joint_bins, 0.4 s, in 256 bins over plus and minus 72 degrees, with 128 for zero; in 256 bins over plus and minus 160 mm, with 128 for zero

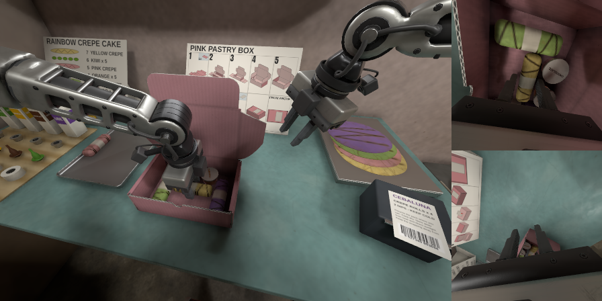R joints 122 33 -112 102 -67 64 -66, 461 -72 161, 17 25 -95, -76 -59 -29, 32. L joints 111 42 -119 125 -93 68 -10, 372 150 28, 12 0 -99, 99 -1 12, 39. Torso joints 309. Base. Camera 123 15 390, 74 14 -66, 18 -98 0

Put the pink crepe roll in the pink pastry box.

128 128 128 128 128 128 128 75 136 132 135 129 140 136 122 91 128 128 128 128
